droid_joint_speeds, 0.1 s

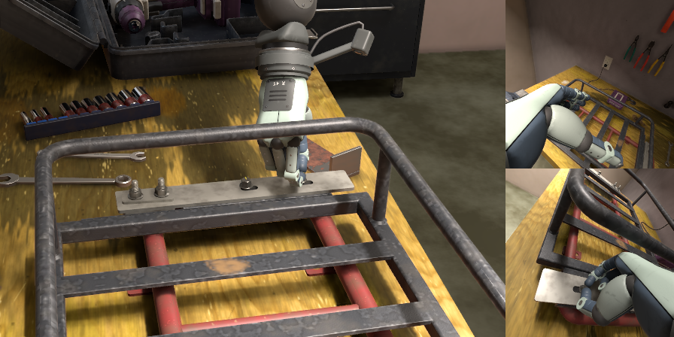R joints 134 14 6 100 -17 -17 -36, 526 -138 977, -19 10 -98, 77 63 -8, 0, tips 13 31 90, 16 47 92, 6 38 54, -9 36 47. L joints 158 49 66 103 57 -15 30, 517 160 1351, 33 -78 -53, -86 -48 17, 81, tips 13 10 103, 18 -89 104, 3 -89 105, -11 -90 102. Torso joints 757. Camera 1046 505 1470, -50 -71 -50, -83 56 2

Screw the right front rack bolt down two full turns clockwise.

[0.03, -0.02, 0.02, 0.06, 0.08, 0.10, 0.14, 1.00, 0.000, 0.000, 0.000, 0.000, 0.000, 0.000, 0.000, 0.000, 0.000, 0.000, 0.000, 0.000, 0.00, 0.00, 0.00, 0.00, 0.00, 0.00, 0.00, 0.00, 0.000, 0.000, 0.000, 0.000, 0.000, 0.000, 0.000, 0.000, 0.000, 0.000, 0.000, 0.000, 0.000]
